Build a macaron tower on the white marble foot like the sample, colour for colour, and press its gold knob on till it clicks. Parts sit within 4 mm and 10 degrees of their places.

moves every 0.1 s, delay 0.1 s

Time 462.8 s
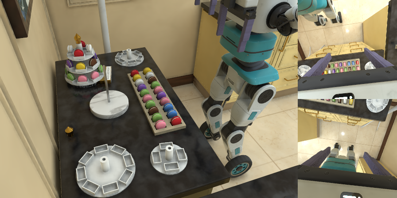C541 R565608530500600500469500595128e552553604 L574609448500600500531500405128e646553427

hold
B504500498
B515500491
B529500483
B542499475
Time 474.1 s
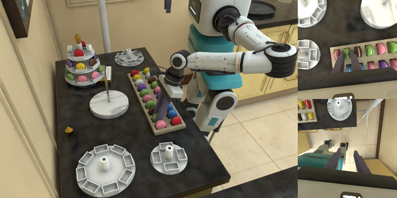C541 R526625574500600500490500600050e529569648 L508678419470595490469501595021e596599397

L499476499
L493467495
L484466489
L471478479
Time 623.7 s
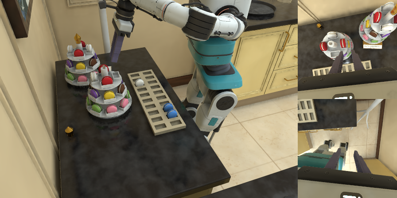C541 R526625574500600500490500600050e529569648 L467637466470595491472500596031e539578417

L533534522500499499500
L530539520500499500500
L527540518500499500500
L527541517
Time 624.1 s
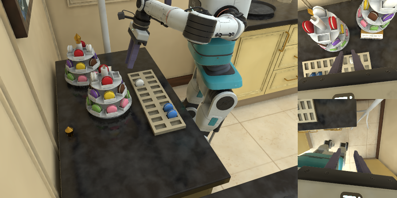C541 R526625574500600500490500600050e529569648 L481653474470595490470501595031e538582416

L525540517501499499500e491510503
L517534512e491508505
L509525506
L504514502
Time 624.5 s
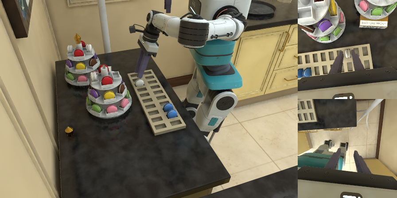C541 R526625574500600500490500600050e529570648 L488667480470595490469500595031e534585417

hold
hold
hold
L500509499
L500519499
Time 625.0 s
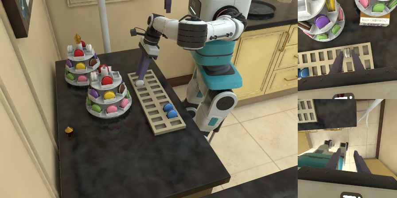C541 R526625574500600500490500600050e529570648 L489669480471595490469500595031e533587418

L500522499
L500518499
L500511499
hold
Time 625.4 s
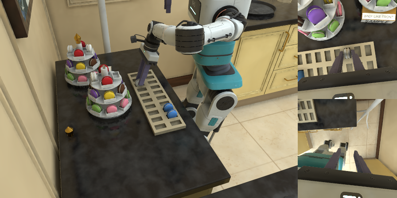C541 R526625574500600500490500600050e529570648 L489678479471595490469500595031e532592418

hold
L500499501500500500486
hold
L500500500
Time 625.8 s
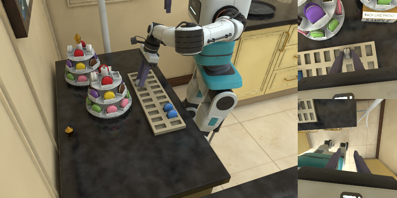C541 R526625574500600500490500600050e529570648 L489678479471595490469500595031e532592418

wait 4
L500500500500500500494
hold
hold
L500489500
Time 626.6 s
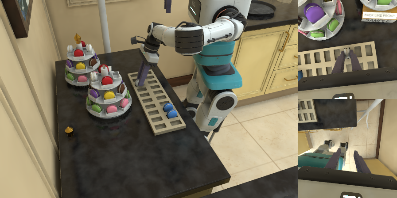C541 R526625574500600500490500600050e529570648 L489678479471595490469500595021e532592418

L500476500
L498464497500496500500e507480500
L496458495500491500500
L494462492500486500500
